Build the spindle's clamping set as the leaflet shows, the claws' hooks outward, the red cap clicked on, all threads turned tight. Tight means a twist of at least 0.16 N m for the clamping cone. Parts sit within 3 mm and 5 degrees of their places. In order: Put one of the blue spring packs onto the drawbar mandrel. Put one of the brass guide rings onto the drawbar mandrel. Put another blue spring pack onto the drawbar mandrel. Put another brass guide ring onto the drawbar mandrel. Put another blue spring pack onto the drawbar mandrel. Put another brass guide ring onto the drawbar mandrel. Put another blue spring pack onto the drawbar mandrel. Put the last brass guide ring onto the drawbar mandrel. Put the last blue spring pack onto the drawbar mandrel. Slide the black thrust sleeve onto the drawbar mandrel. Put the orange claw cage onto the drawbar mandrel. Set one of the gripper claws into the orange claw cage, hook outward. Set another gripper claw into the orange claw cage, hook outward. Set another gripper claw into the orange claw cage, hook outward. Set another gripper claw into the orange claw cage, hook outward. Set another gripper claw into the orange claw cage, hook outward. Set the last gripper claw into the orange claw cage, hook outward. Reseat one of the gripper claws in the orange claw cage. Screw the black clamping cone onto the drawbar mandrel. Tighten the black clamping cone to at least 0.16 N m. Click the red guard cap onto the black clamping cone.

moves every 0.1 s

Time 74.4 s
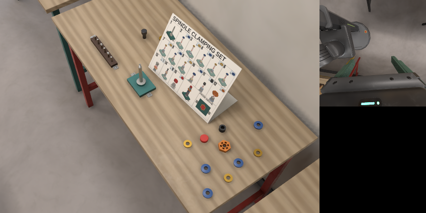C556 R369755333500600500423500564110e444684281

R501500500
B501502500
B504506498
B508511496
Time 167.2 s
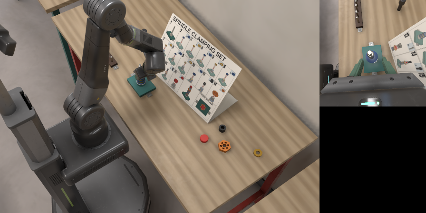C556 R477825509474586544586500551054e453691467

R532493465498494499500
R537496462498492498500
R539499462498490498500
R540501462498487498500
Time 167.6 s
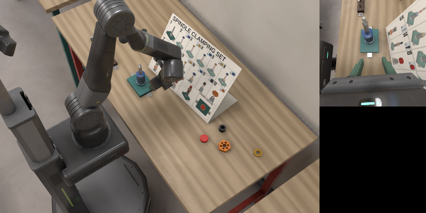C556 R493824492470588538578500562054e461692461

R540503463497486498500
R540504463497485498500
R541505463498483498500
R541506463498482498500
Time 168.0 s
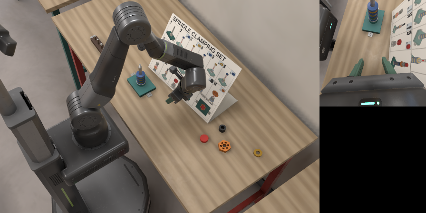C556 R511825476465589528561500579054e474697458

R541507464498482497500
R541507466498482497500
R541507466498481497500
R540506467499481498500
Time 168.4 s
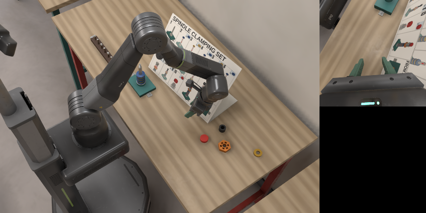C556 R529828461462591516538500593054e486705455

R540506468499481498500
R541506470499481497500
R541505471499481497500
R542505472499481497500
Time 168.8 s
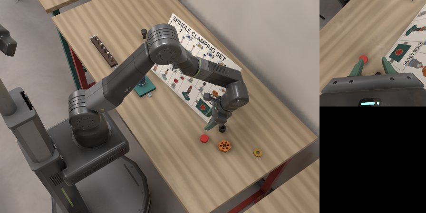C556 R547831448462592504510500599054e498714452

R543505473500481497500
R544504474500481496500
R545503475500481496500
R547503476500481496500
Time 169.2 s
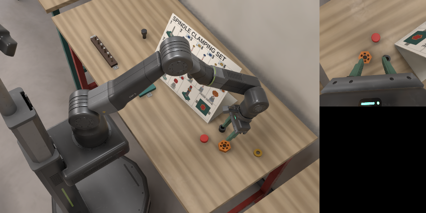C556 R567833436467594494482500598054e508725449

R548504477500482496500
R549504478501482496500
R548504480501483496500
R542504482501486496500
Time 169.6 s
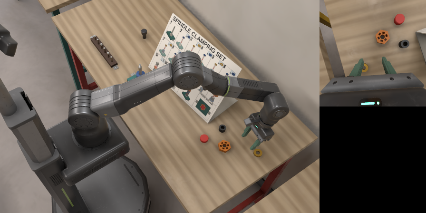C556 R588835427474596488457500590054e518740446

R534505486501490497500
R523505489501494497500
R513505491501496498500
R505502495
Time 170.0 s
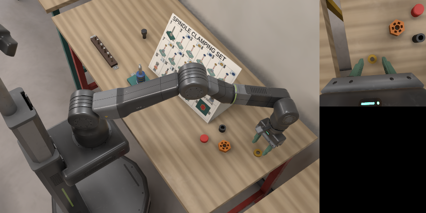C556 R597837422477597487449500586054e523751444

hold
hold
hold
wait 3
R497498501
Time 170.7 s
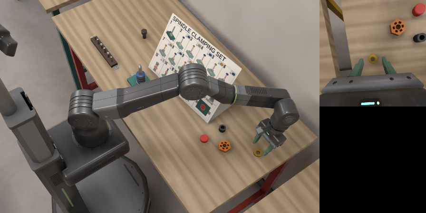C556 R597837422477597487449500586054e523752444

hold
R498498501
hold
hold
R499507500
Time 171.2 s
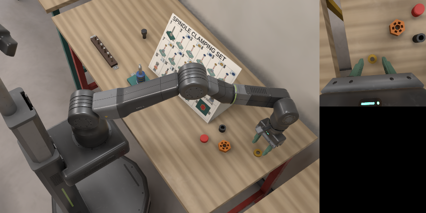C556 R597837422478597487449500586054e523751444

R499516499
R499520499499501500500
R499518499
R499514500
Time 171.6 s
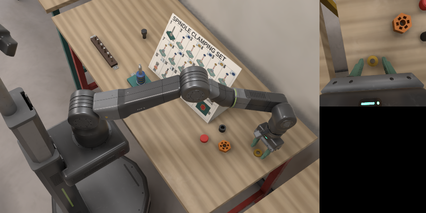C556 R597846422477596487450500587054e525756444

R499509500
R499504500
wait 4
R498499500500500500475
hold
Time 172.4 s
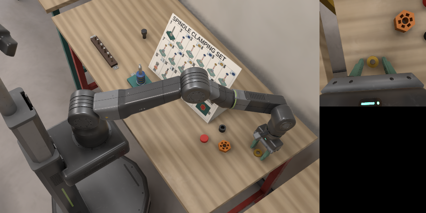C556 R597848421477596487450500587054e525757444

hold
hold
hold
hold
R499499501500500500493
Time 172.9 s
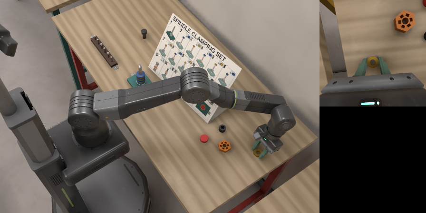C556 R597848421477596487450500587035e525757444

R499499501500500500504
hold
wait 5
R492492504
R485485510
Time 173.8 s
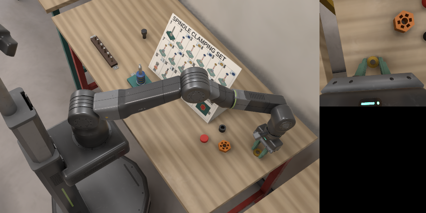C556 R596847422477596487450500587035e525755444

R477476516500499499500
R471473520
R467471521
R465472522
